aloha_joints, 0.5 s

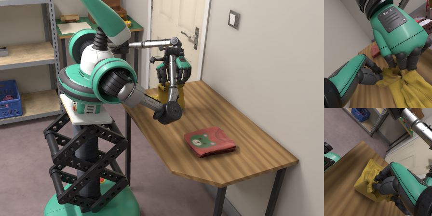R joints 61 15 -45 110 65 -100 -20, 417 37 930, 6 -15 -99, -1 99 -15, 0, tips 14 36 125, 22 51 126, 1 51 125, -13 48 122, -27 49 109. L joints 79 36 -62 85 109 -74 -47, 520 33 927, -11 -18 -98, 0 98 -18, 1, tips 16 -38 126, 21 -53 126, 6 -54 126, -13 -47 122, -28 -49 109. Torso joints 201. Base. Camera -372 -1498 1799, 40 76 -51, 90 -43 5
[1.373, 0.622, -1.084, 1.487, 1.903, -1.286, -0.812, 0.01, 0.016, -0.038, 0.126, 0.021, -0.053, 0.126, 0.006, -0.054, 0.126, -0.013, -0.047, 0.122, -0.028, -0.049, 0.109, 1.066, 0.257, -0.784, 1.918, 1.143, -1.753, -0.356, 0.00, 0.014, 0.036, 0.125, 0.022, 0.051, 0.126, 0.001, 0.051, 0.125, -0.013, 0.048, 0.122, -0.027, 0.049, 0.109, 0.201, 0.000, 0.000, 0.000]

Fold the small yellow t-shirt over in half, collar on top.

[1.307, 0.730, -1.045, 1.500, 1.989, -1.286, -0.936, 0.00, 0.022, -0.085, 0.097, 0.019, -0.026, 0.112, 0.005, -0.039, 0.118, -0.013, -0.048, 0.122, -0.028, -0.049, 0.109, 1.188, 0.202, -0.951, 1.813, 1.150, -1.666, -0.286, 0.00, 0.022, 0.082, 0.098, 0.018, 0.025, 0.112, 0.005, 0.038, 0.118, -0.012, 0.046, 0.121, -0.027, 0.049, 0.109, 0.200, 0.000, 0.000, 0.000]
